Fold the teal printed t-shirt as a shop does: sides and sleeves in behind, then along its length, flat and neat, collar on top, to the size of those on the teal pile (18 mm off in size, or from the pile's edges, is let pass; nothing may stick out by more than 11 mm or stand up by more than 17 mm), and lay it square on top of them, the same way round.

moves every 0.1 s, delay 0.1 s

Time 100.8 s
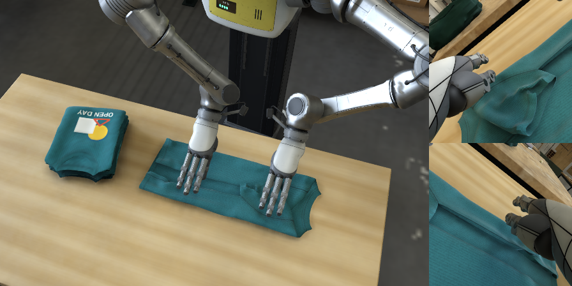C554 R492771424495599485465484408040t530604601i529655604m505666610r481657605e449660470 L542771410494599486538515591039t530396601i528345605m505334610r481343605e627676432

R508500507500507500500 L511498502500511500500
R509500507500508500500 L513499502500513500500
R509500507500509500500 L514499501500514501500
R509501507500509500500 L514500501500515501500
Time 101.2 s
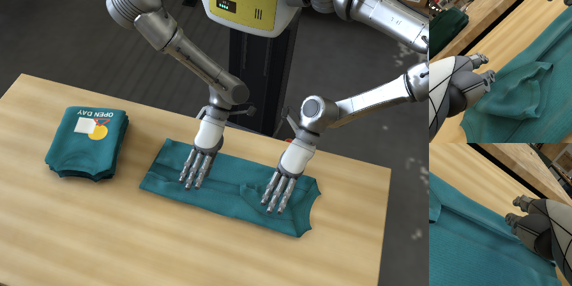C554 R496771427493599486454485412040t530604601i529655604m505666610r481657605e453662469 L547771410492599487554515583039t530396601i528345605m505334610r481343605e635673438

R508501507500509500500 L514500501500515500500
R507501506500509500500 L513500501500515500500
R507502506500509500500 L511500501500515501500
R507502506500509501500 L510501502500515501500
